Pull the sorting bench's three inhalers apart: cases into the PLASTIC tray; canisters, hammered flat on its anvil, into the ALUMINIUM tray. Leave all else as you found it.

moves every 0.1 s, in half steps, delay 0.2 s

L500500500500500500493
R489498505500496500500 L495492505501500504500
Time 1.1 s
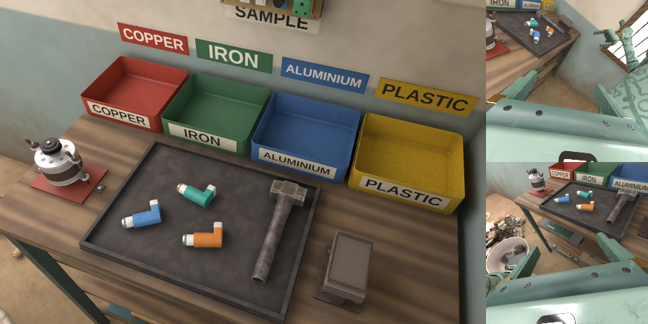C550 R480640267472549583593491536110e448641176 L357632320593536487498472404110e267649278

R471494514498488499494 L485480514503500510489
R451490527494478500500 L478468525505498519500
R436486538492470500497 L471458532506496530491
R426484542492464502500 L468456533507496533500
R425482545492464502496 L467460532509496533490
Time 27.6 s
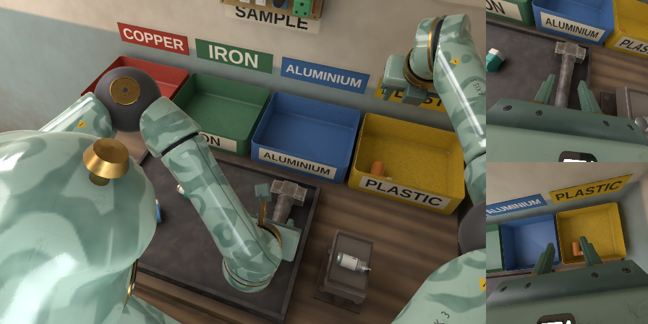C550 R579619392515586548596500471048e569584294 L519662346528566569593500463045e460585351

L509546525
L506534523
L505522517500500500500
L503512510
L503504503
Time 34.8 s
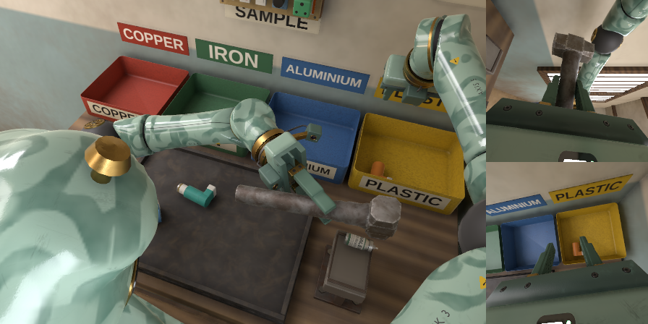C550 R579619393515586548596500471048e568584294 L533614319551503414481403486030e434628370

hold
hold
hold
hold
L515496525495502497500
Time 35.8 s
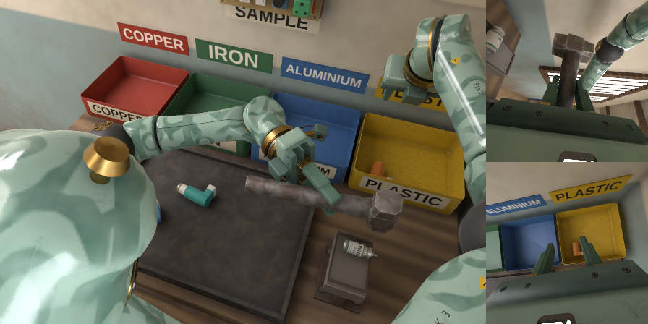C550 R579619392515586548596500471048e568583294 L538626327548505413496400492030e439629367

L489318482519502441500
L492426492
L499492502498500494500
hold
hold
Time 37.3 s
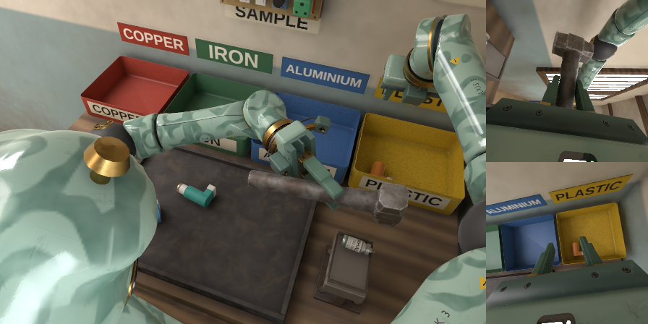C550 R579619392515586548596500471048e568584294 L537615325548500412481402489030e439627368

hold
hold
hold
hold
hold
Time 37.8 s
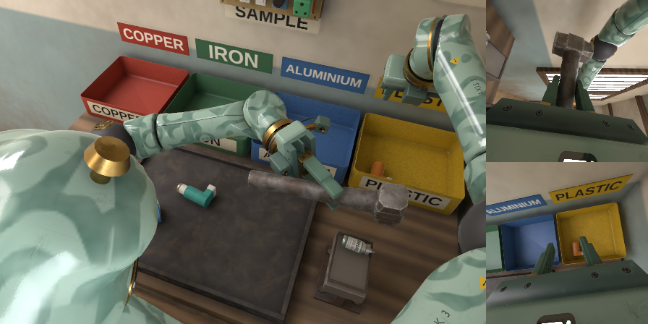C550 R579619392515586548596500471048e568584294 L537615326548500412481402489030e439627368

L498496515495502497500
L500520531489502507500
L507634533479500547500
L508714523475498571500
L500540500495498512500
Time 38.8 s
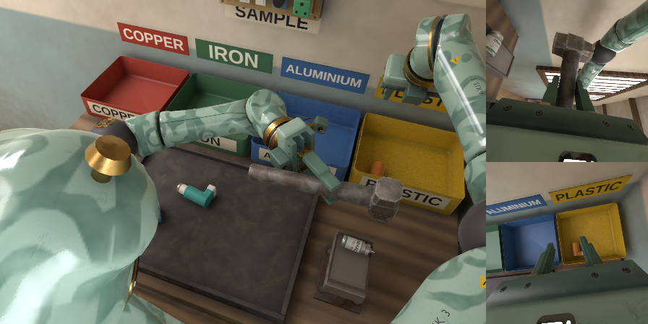C550 R579619392515586549596500471048e568583294 L537616330547499412484402492030e440625368

hold
hold
L497490495
L497490497
hold
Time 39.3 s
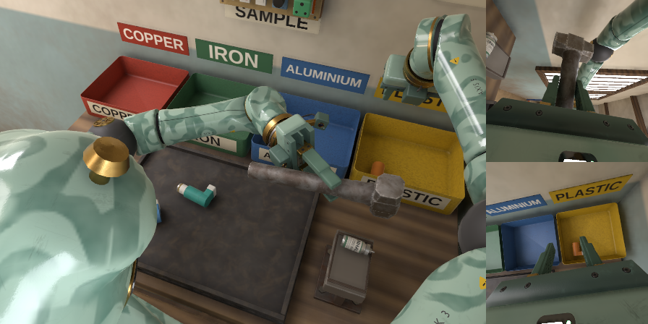C550 R579619392515586548596500471048e568584294 L537615330547499412483402492030e440624368

hold
hold
L498494499
L498522501495500505500
L505634509487500543500
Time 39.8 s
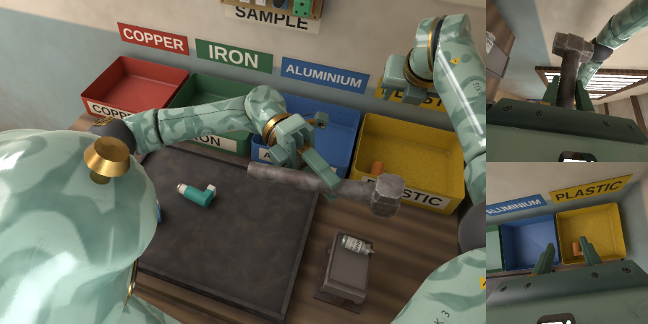C550 R579619392515586548596500471048e568584294 L537615330547499412483402492030e439624368

L509716516479500570500
L503560505494500516500
L494332485517500440500
L489308480521500439500
L489410489509500473500
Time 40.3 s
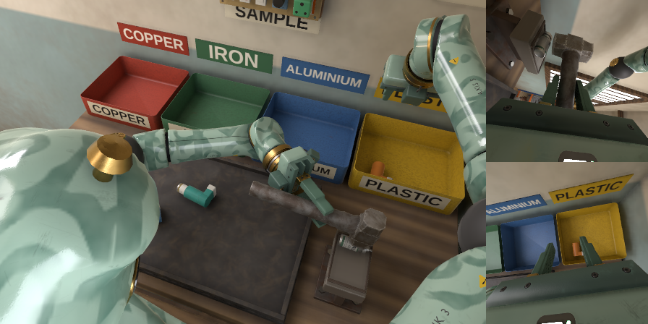C550 R580620393515586548596500471048e568584294 L538634332547502412503400499030e442632364

L498482501
hold
L498492499498500494500
hold
L498546499493500512500
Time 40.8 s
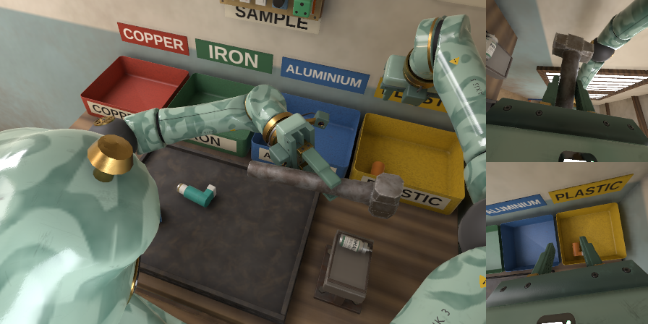C550 R579620393515586548596500471048e568584294 L537616331547500412484402491030e439624368

L501678510481496555500
L499684511482494557500
L493466496504496484500
L491308482525498438500
L490338484516502450500
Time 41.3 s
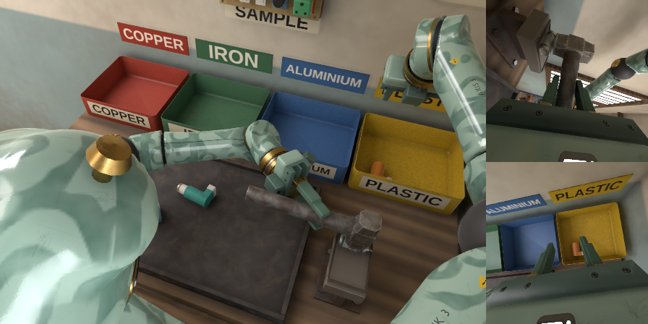C550 R579620393515586548596500471048e568584294 L537641332549504413508400501030e439633365

L492452494
L499492502498500494500
L498492501498500494500
hold
hold
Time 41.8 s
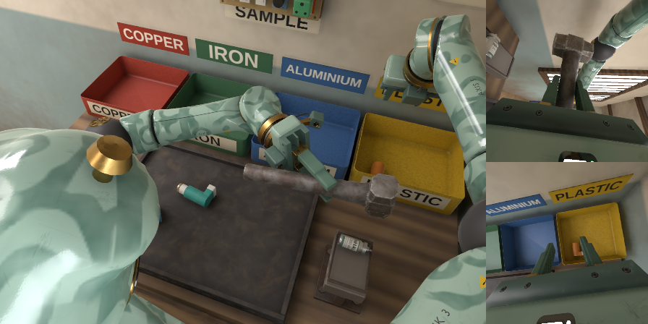C550 R579620393515586548596500471048e568584294 L536616330549501413483402489030e437626369

L506632509485498543500
L510726516474496575500
L501554504491498515500
L494322485518500437500
L489316482520500443500
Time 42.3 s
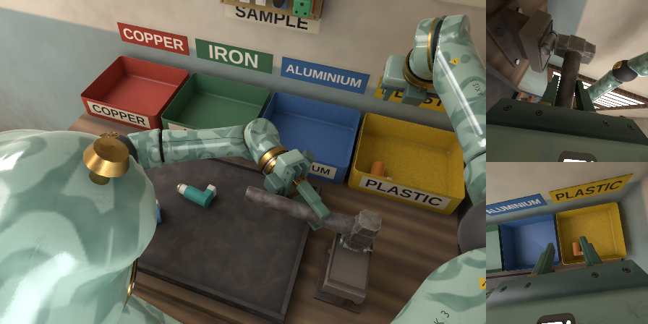C550 R579620393515586548596500471048e568584294 L537641332549506413512401500031e438632366

L491424490508500477500
L499492502500500494500
hold
hold
hold
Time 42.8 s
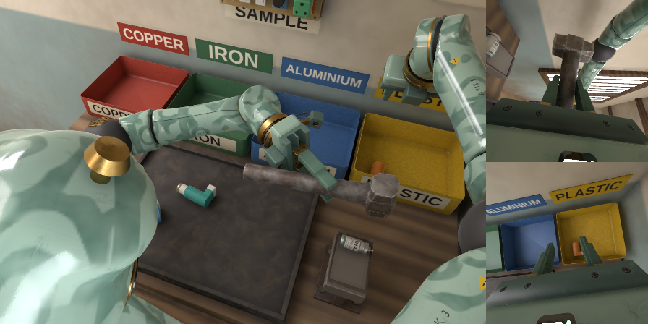C550 R579620393515586548596500471048e568584294 L536616330550502413484402489030e437626369

hold
L500496500
L500498500
hold
hold
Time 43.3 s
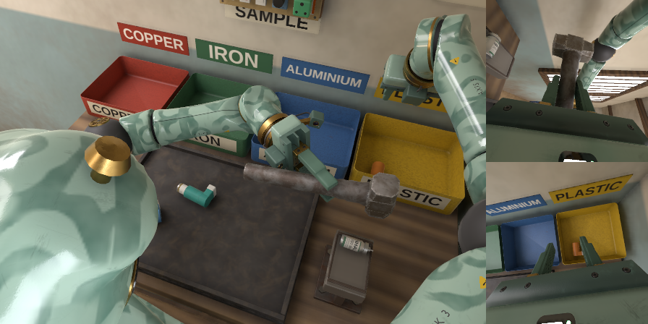C550 R579619393515586548596500471048e568584294 L536616330550502413484402489030e437626369

hold
L506632509484498541500
L507726512475496571500
L501554502495498514500
L494324485521500440500
L491318482523502446500
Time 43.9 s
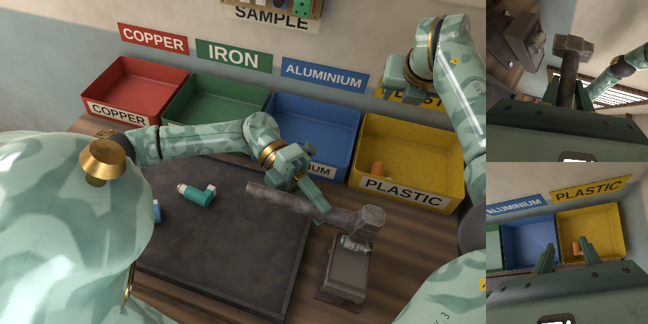C550 R579619392515586548596500471048e568584294 L537641332549506413511401499031e438633365

L491430488511502478500
hold
L501496504
L498492499
hold
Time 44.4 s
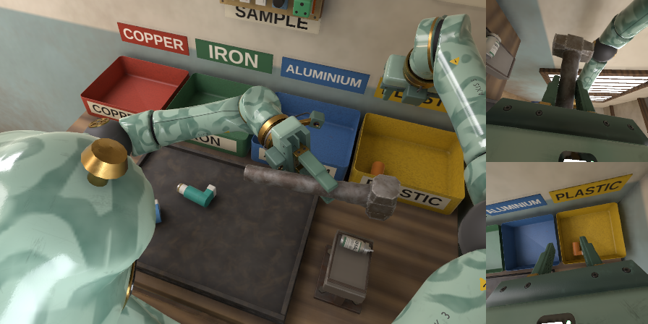C550 R579619392515586548596500471048e568584294 L536617330550503413483402487030e437626369

L497492497
L498492499
L497492497
hold
hold
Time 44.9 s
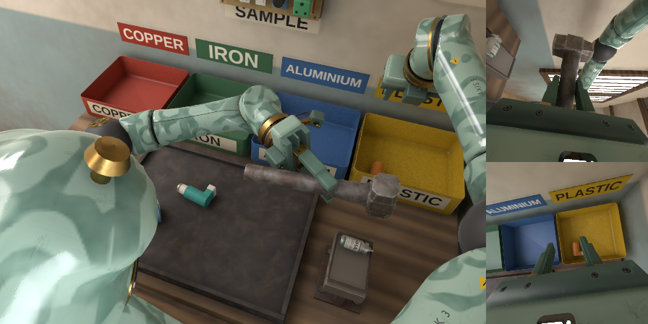C550 R579619392515586548596500471048e568584294 L536616330550503413483402487030e437626369

hold
L505636509484498541500
L508730514475496571500
L502556501493498514500e499512498
L496324485521500439500e484446527
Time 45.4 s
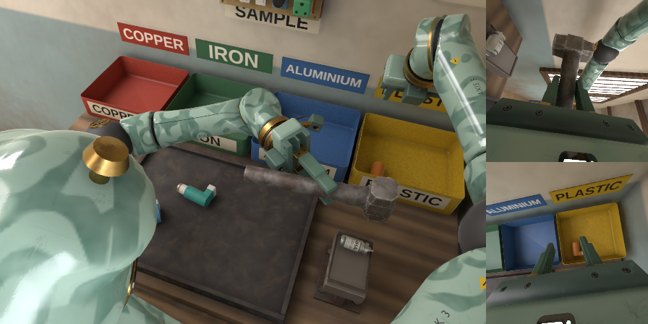C550 R579619392515586548596500471048e568583294 L537627331550505413495401491030e437628368

L489318482522500444500e488444524
L489426489510500477500e496480507
L498490501e501500502
Le502504499
hold
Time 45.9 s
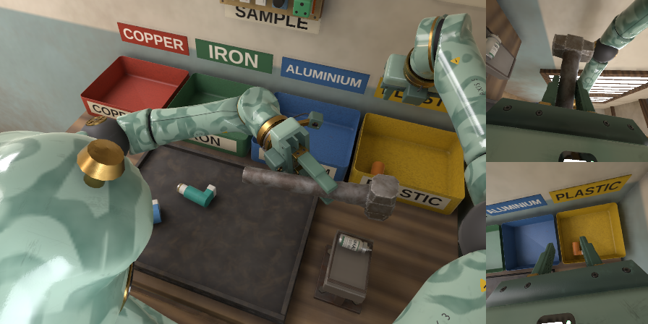C550 R579619392515586549596500471048e568583294 L536616329551504414483403486030e436625369

hold
hold
L501630504484500540500
L500722506475500569500
L495550497493500512500
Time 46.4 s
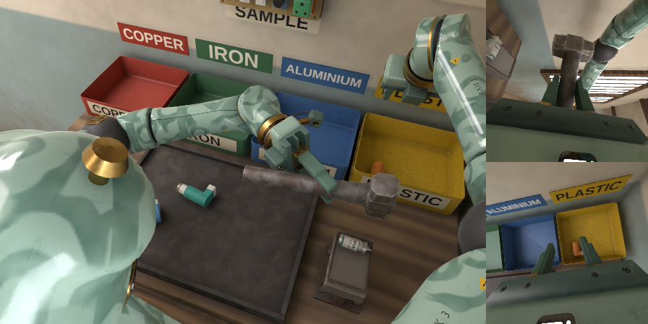C550 R579619392515586548596500471048e568583294 L536616330551504414483403486030e436625369

L493316488520502437500
L490314486521502440500
L492426492
hold
hold
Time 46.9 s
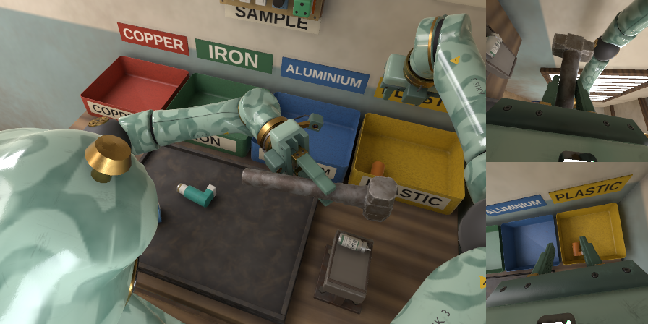C550 R579619392515586549596500471048e568583294 L535616329550503413481403486030e436625369

hold
hold
hold
hold
hold
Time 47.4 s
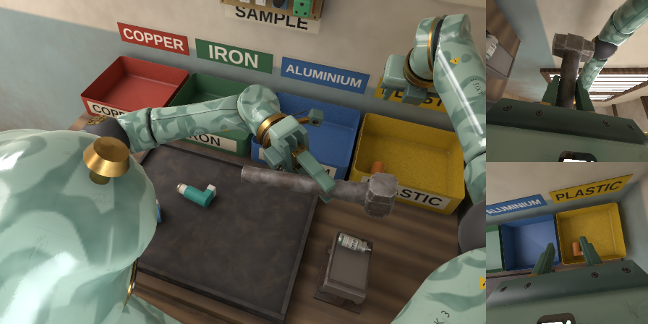C550 R579619392515586548596500471048e568584294 L535616329550503413481403485030e436625370

hold
L499498502499502496500
L500522508495504505500
L506638513483502546500
L507716512475498571500
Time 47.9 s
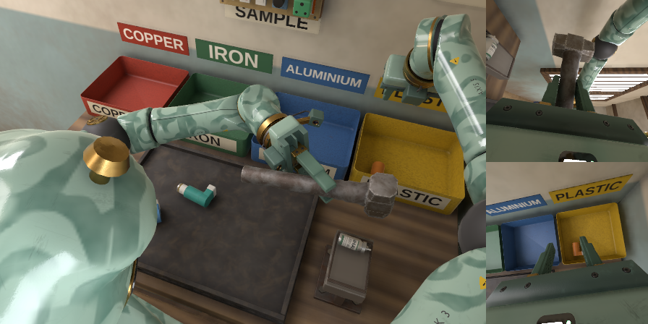C550 R579619392515586548596500471048e568584294 L535616330549504413481403485030e436625369

L501538502494498510500
L494322487518500437500
L491318484520502445500
L491426490509500479500
hold
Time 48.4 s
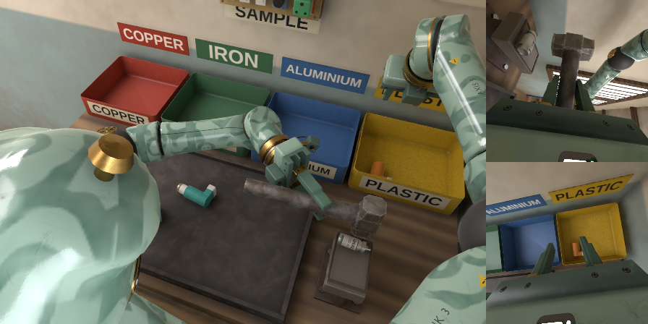C550 R579620393515586548596500471048e568584294 L537625331548504412490401490030e438628368

hold
L498492499498502494500
hold
L497494497
L496502501501496498500
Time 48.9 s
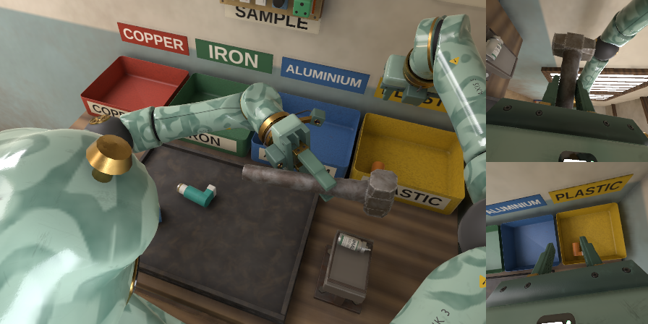C550 R579619393515586548596500471048e568584294 L536617331548505412482403485030e438624369

L495510503508492500500
L491522506517490502500
L490532509526488503500
L489536511530486504500
L487534512530484504500
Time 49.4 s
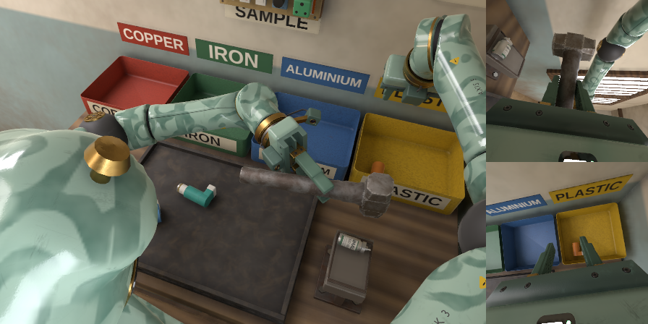C550 R579619392515586548596500471048e568584294 L535620331552513416486404477030e434623371

L487532512530484502500
L485530514529484501500
L486528516529482501500e469460515
L486526518529480501500e474452513
L487524520527480501500e475456509
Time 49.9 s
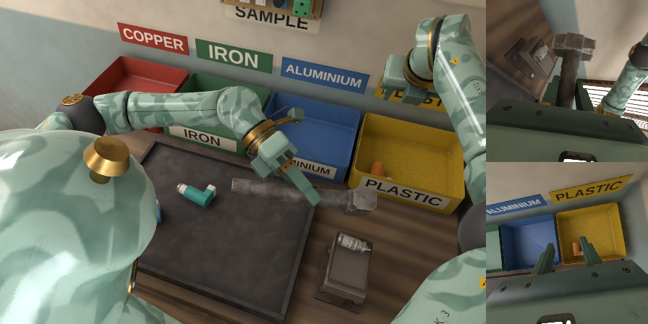C550 R579619392515586548596500471048e568584294 L532632335562540433499415448030e425616375

L487524522527478499500e479458506
L487522522525478500500e484452502
L489522522521478501500e491450498
L491518521518478499500e497456497
L493518519516480498500
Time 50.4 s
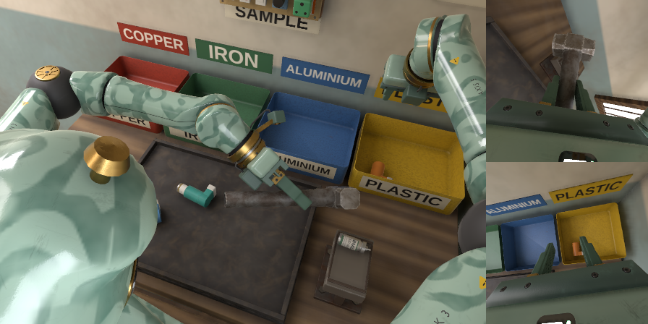C550 R579619392515586548596500471048e568584294 L529641341571558461517432429030e419601378

L495520520513480501500
L495522522511478503500
L495526520514474505500
L496526518514472507500
L497522511515470509500
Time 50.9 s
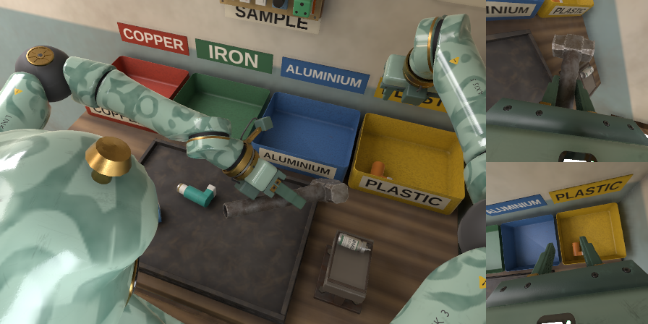C550 R579619392515586548596500471048e568584294 L528649348574566486535444425030e420592376

L497516505517470508500
L495510497519472507500e548478479
L493508496521472509500e560470469
L491506496521474509500e558474468
L490506494521474509500e561476463
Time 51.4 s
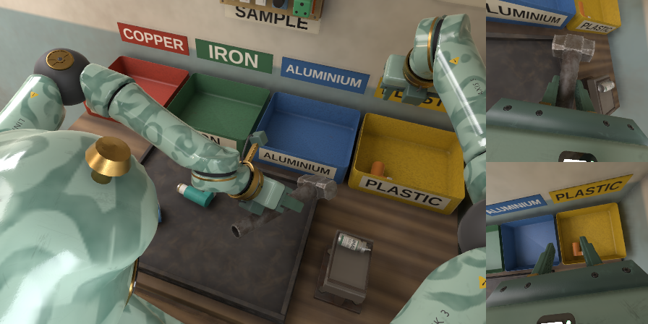C550 R579619393515586548596500471048e568584294 L527656350567573516561459432030e429590373

L488506495522474511500e565476456
L486504495522474511500
L485510498523474510500
L486518502525474510500
L487528506523476510500
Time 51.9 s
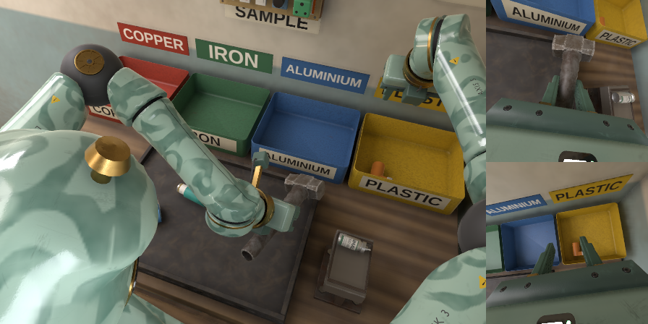C550 R579619392515586548596500471048e568584294 L524659350549574546581480445030e446583363

L488534507522480511500
L487534506519486507500
L492530502513492503500
L496522499
L498516499507498502511
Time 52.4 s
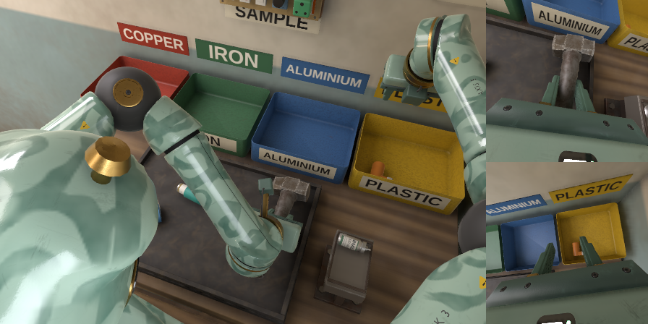C550 R579619392515586548596500471048e568584294 L521669352530568567592497461030e460586352

L498508501
L497502497
hold
hold
hold
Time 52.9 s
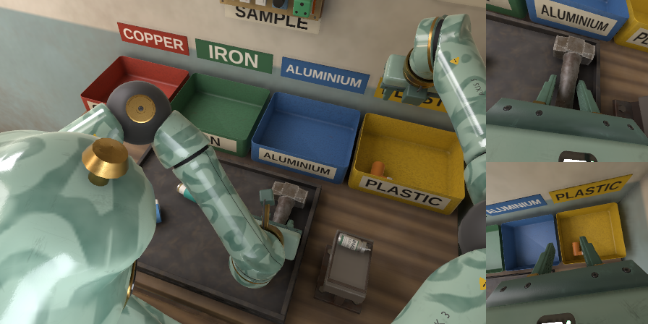C550 R579619392515586548596500471048e568584294 L521673352528565570593500462041e463589349

hold
hold
L498500501
L501502504
hold
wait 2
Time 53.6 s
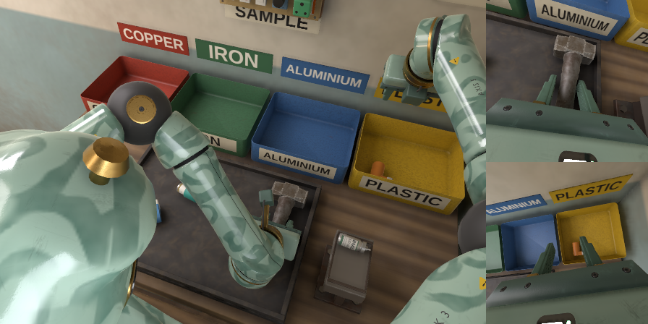C550 R579619392515586548596500471048e568584294 L521673352528565570593500462041e463590349

L496488493
L494476487498500501504
L492462477
L488454470498498501504
L491458473
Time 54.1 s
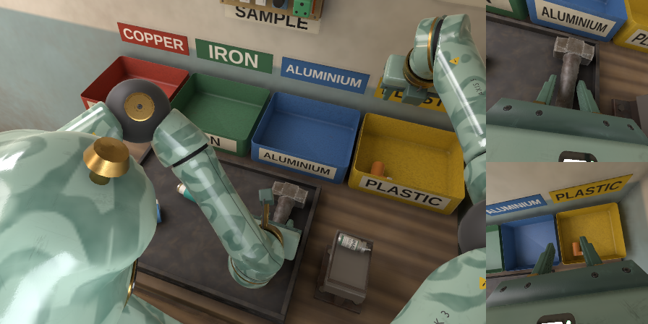C550 R579619392515586548596500471048e568584294 L521671351528566570593500462042e463588349

L493470483
L495486491
hold
hold
hold
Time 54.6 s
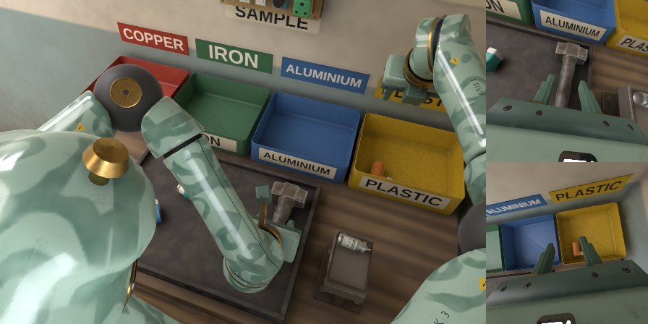C550 R579619392515586548596500471048e568584294 L519662346527566570593500463046e462581348

L501508504
L504520507498502499495
L506534513
L507540519500502500497
L508536521
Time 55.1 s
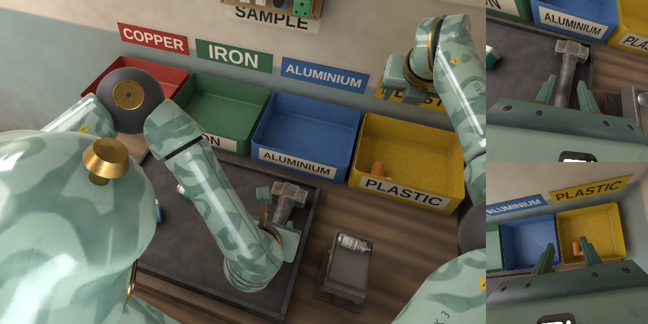C550 R579619392515586548596500471048e568584294 L519666347528567569593499462041e462583348

L507528519500502500500
L506518513
L502512508
L501504504
hold
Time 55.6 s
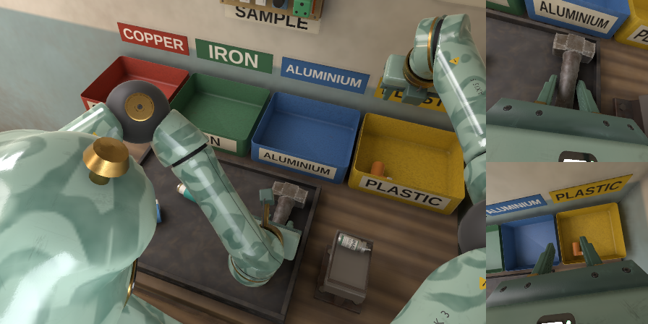C550 R579619392515586548596500471048e568584294 L521674352529567568592500461039e462590350

L500498500500500500461
hold
hold
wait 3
L499476498499500498500
L501452498497504497500
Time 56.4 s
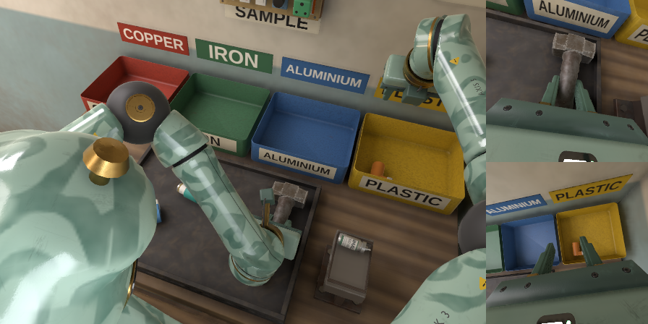C550 R579619392515586548596500471048e568584294 L521674352529567568592500461030e462590351

L507432496492514492500
L512428491487524489500e446456537
L512432491484528488500e440468541
L511446493486528487500e442486540
L509456495486530487500e440492539
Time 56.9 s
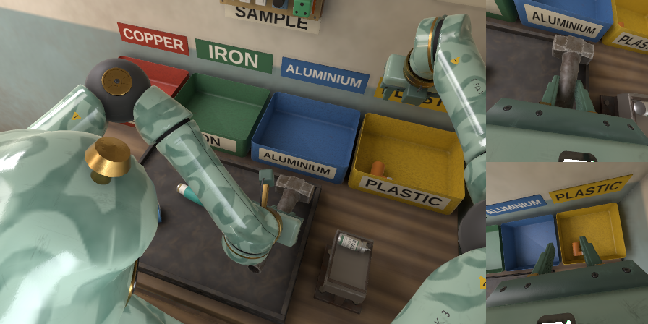C550 R579619392515586548596500471048e568583294 L523663351538572558587492452030e454583357

L507462496484530488500
L505466497484530488500
L505470495485530490500
L505472495483528490500
L504472493481528491500
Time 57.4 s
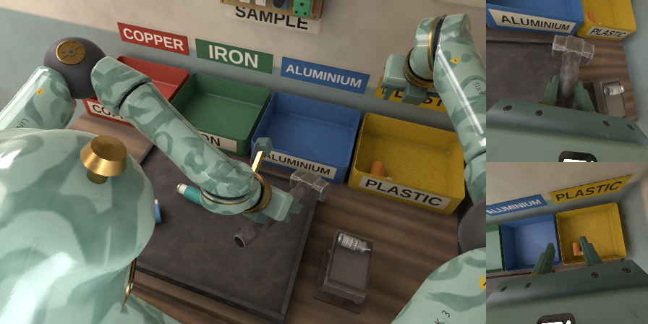C550 R579619392515586548596500471048e568583294 L525653350557576530569474432030e436584369

L502472491480526489500
L502472493480526489500
L502472491478526489500
L504468491476524488500
L504470491476522488500
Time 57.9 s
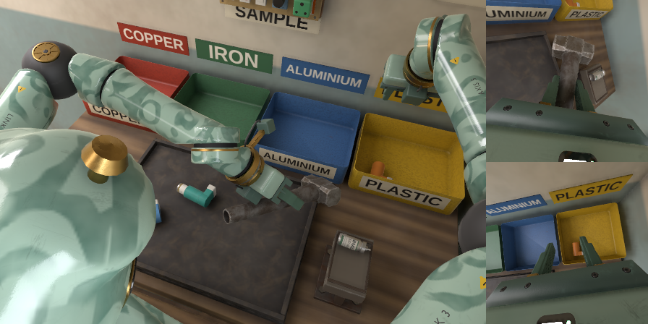C550 R579619392515586548596500471048e568583294 L526648347565576496547455424030e424589375

L506470490478520487500
L505466488476520486500
L507464486474522486500
L507464486474522486500
L508462483474520486500
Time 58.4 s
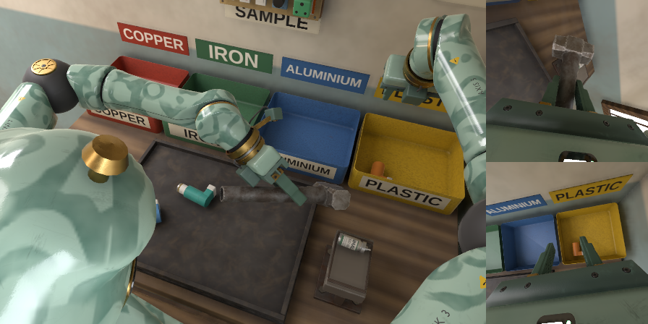C550 R579619392515586548596500471048e568583294 L527642344566565464526434429030e419600377

L509458481472520487500
L511458478472520487500
L515458477472520487500
L514454476472520487500
L514452476472520487500
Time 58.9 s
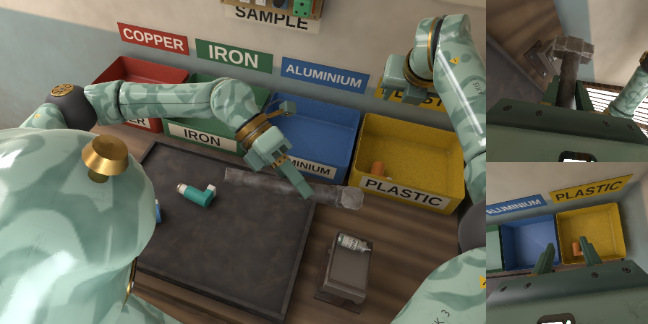C550 R579619392515586548596500471048e568583294 L530632340561546435505416446030e424613376

L516452475469520485500
L516450475470520487500
L516452475472520487500
L511460480477516490500
L507472486483510492500
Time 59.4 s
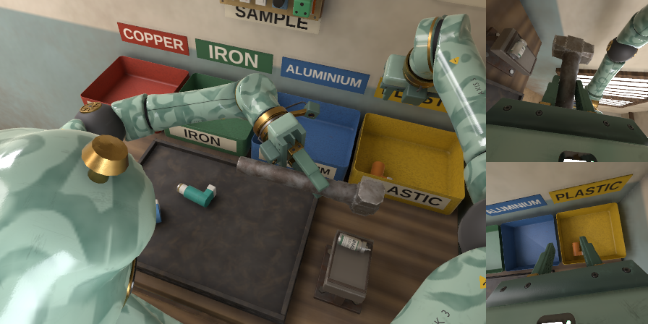C550 R579619392515586548596500471048e568583294 L535621334548519414488405472030e436619371

L502482493490504492500
hold
L498494499497500497500
hold
L497494497497498497500
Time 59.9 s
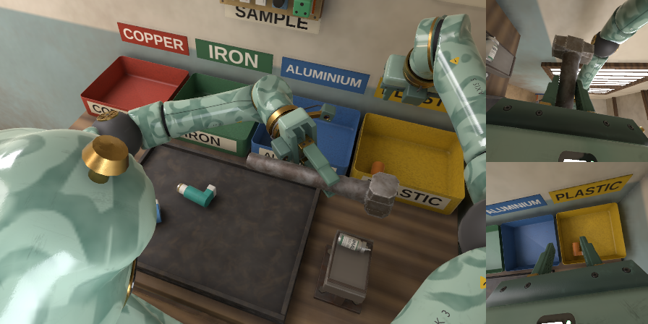C550 R579619392515586548596500471048e568583294 L537615331541506409481403485030e443620367

L497500495495492495500
L497524497488486503500
L501638504480488543500
L502716506475494571500
L499540498493500512500
